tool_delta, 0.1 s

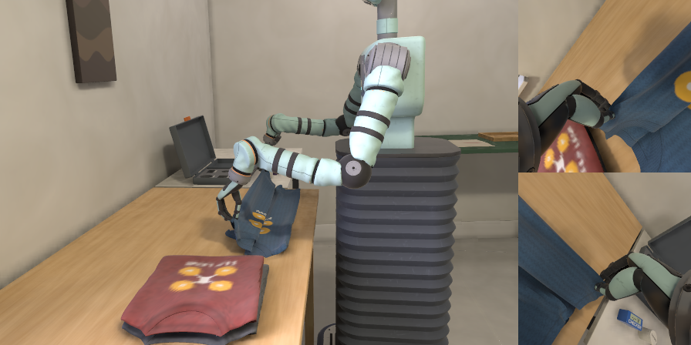R 11 416 1858, 22 97 -4, -96 22 15, 0, tips 15 36 103, 18 50 105, 4 48 104. L -87 417 1249, 22 97 -4, 96 -22 -16, 1, tips 14 -35 103, 17 -49 105, 5 -47 105. Base. Camera 517, -1 22 97, 100 3 0

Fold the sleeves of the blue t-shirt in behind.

R500517501501500500499t503529483i498477489m500490495 L499482499499500500499t503470482i500522489m499510495 B500500500
